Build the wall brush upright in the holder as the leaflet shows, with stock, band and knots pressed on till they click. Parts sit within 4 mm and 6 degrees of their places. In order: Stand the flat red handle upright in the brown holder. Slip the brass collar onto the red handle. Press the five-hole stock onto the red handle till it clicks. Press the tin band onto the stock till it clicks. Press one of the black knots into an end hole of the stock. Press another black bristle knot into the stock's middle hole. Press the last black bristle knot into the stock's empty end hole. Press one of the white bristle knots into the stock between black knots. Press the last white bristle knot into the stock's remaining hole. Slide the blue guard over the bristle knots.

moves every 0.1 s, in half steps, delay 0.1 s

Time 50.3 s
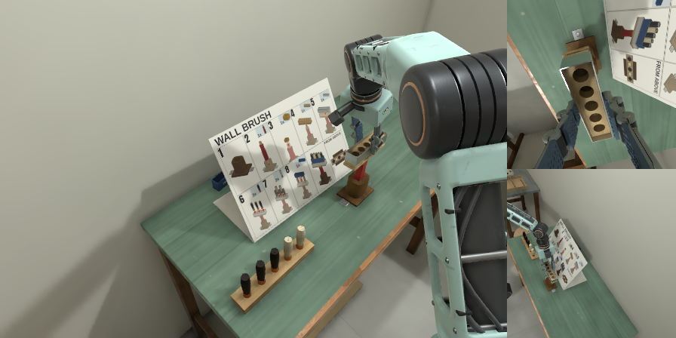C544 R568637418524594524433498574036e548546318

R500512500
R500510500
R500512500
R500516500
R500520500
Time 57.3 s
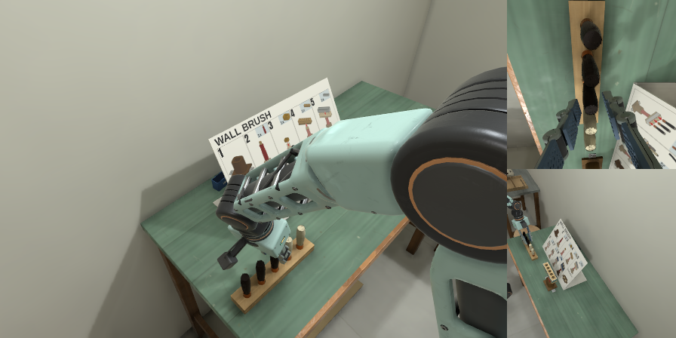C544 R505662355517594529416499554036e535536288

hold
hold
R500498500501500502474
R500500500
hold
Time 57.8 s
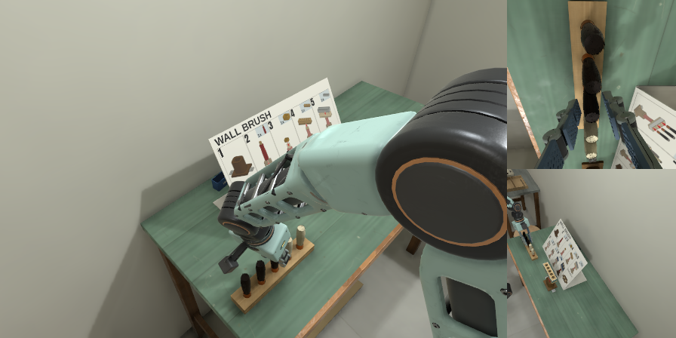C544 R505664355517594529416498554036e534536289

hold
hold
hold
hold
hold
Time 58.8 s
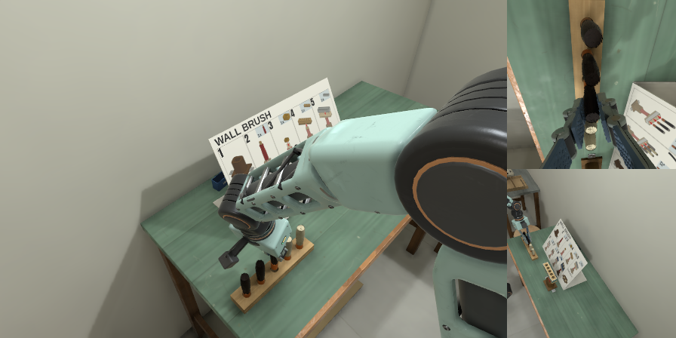C544 R505660356516594530416497554020e537535288

R503440570502498501500
R503442584502498501500
R503444591501498504500
R508446593501496504500
R517444595503496503500
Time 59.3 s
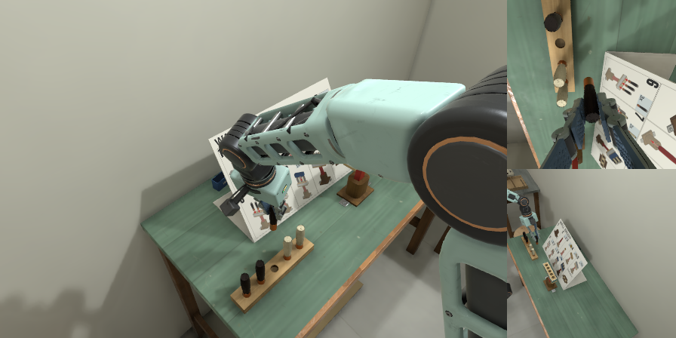C544 R506644374514594530415496552020e539535291

R528442598505494503500
R538442597505494503500
R552444595504492501500
R564444592504492501500
R574450583504490501500
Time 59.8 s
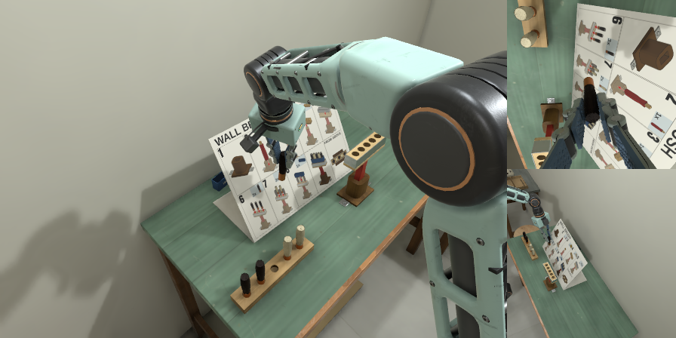C544 R515628400510594533412493547020e541538300

R586454575506488500500
R597462562506486498500
R604468551506486498500
R612476541505484496500
R615486530503480495500
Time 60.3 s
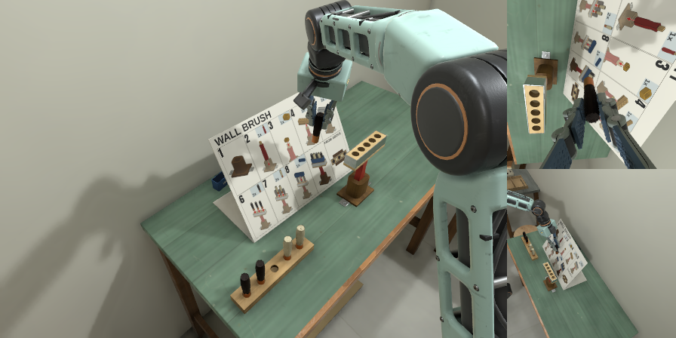C544 R539616419506592538407492537020e548540308

R614496521500478494500
R615504515500476494500
R603510512498474492500
R584512511494474493500
R557512511494478493500
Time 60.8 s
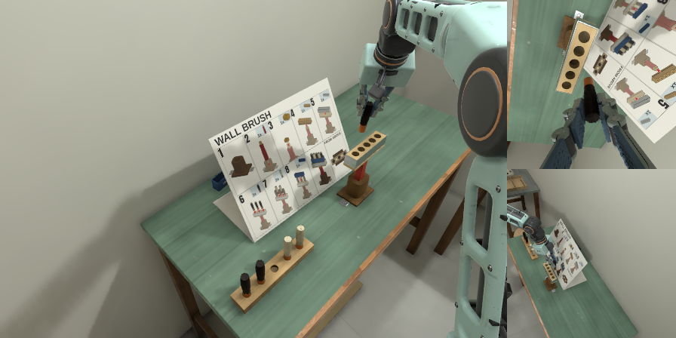C544 R569615424503592539401496516020e559541311

R531508508495484497500
R513502502
hold
R500502500
hold
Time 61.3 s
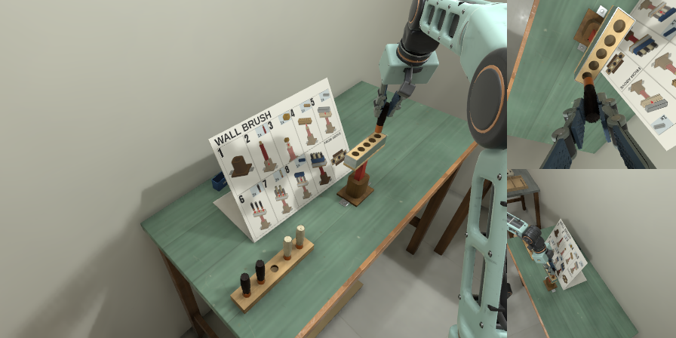C544 R578617426501593536400499504020e564543316

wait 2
R500502500
R500506500
R501510498
R501510498
R501510498
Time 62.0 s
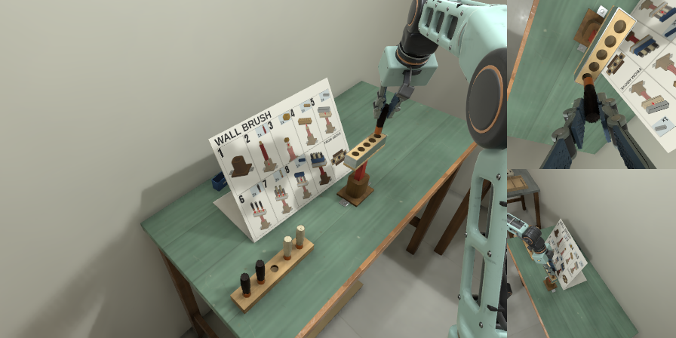C544 R578619426501593536400500504020e564543316

R500510500
R500512500
R500512500
R500510500
R500510500
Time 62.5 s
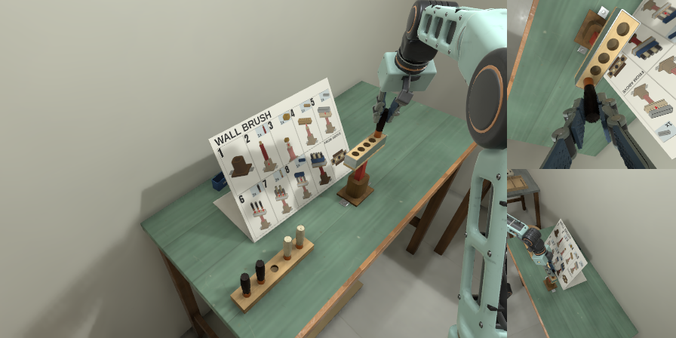C544 R578622426501593536400500504020e564543316

R500510500
R500510500
R500510500
R500512500
R499514498e509502504
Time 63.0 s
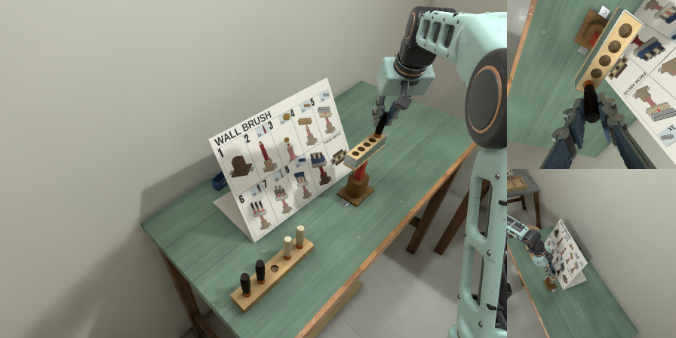C544 R578624426501593536400500504020e564543316

R498518499498498501500
R498522499
R496526499
R495530497
R495534497
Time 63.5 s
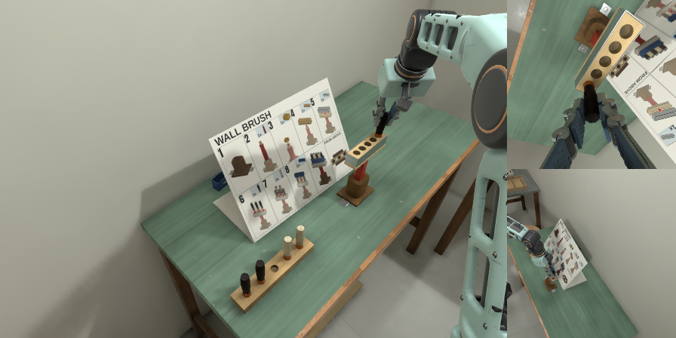C544 R578624426502593538400500504020e565543316

hold
R499502502500500500500
hold
hold
hold
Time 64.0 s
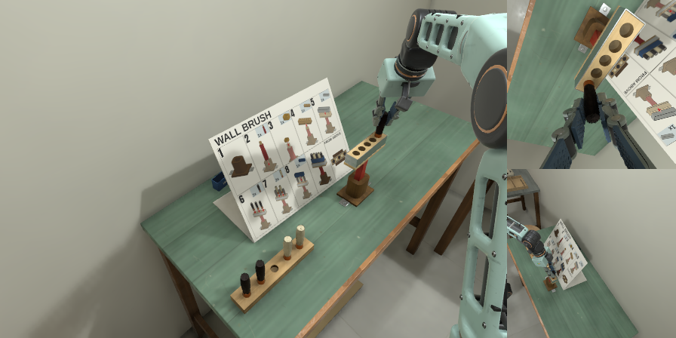C544 R578624427501593537400500504020e565543316

R501504502500500500500
hold
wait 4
R500498500
R500494500
hold
